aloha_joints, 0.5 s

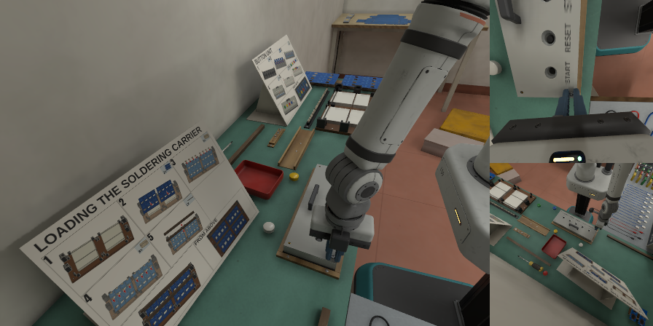R joints -35 36 124 -1 19 126, 411 246 849, 1 0 -100, -100 0 -1, 8. Torso joints 539. Base. Camera 451 613 1370, 30 -73 -61, -94 -33 -6
[-0.615, 0.634, 2.165, -0.018, 0.340, 2.202, 0.07, 0.539, 0.000, 0.000, 0.000]

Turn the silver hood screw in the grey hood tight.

[-0.616, 0.631, 2.169, -0.011, 0.338, 2.897, 0.16, 0.539, 0.000, 0.000, 0.000]
